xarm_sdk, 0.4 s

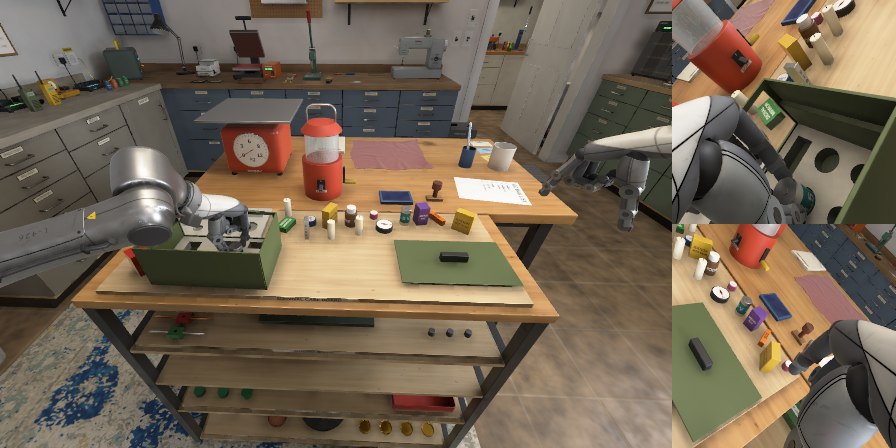R 563 -393 1044, 0 0 -100, 88 48 0, 74, tips 9 -10 133, 17 112 134, 7 47 80, -11 43 72. L 593 241 904, 1 1 -100, -87 50 0, 10, tips 16 -32 134, 17 -69 135, 7 -48 67, -11 -47 60. Base. Head 3 36. Camera 142 3 1301, 81 4 -59, 5 -100 0
right.set_servo_cartesian([563.4, -393.2, 1044.1, -179.9, 0.0, 118.8])
right.set_gripper_position(604)
right.move_thumb(8.7, -10.2, 133.0)
right.move_index(16.6, 112.2, 133.8)
right.move_middle(7.0, 47.2, 80.3)
right.move_ring(-10.8, 43.4, 71.7)
left.set_servo_cartesian([593.0, 240.7, 903.6, -179.9, 1.0, -120.0])
left.set_gripper_position(84)
left.move_thumb(15.5, -32.0, 133.7)
left.move_index(16.6, -68.6, 135.2)
left.move_middle(7.3, -48.3, 67.5)
left.move_ring(-10.8, -46.7, 60.3)
base.move(0.0, 0.0, 0.0)
head.move(2.6, 36.0)

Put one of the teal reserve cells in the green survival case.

right.set_servo_cartesian([563.4, -393.0, 1044.2, -179.9, 0.0, 118.8])
right.set_gripper_position(602)
right.move_thumb(8.8, -9.9, 133.1)
right.move_index(17.0, 112.3, 133.9)
right.move_middle(7.0, 47.2, 80.2)
right.move_ring(-10.8, 43.4, 71.6)
left.set_servo_cartesian([593.0, 240.3, 903.3, -179.8, 1.0, -120.0])
left.set_gripper_position(95)
left.move_thumb(15.4, -30.2, 133.8)
left.move_index(17.4, -70.5, 135.4)
left.move_middle(7.3, -48.3, 67.9)
left.move_ring(-10.8, -46.8, 60.3)
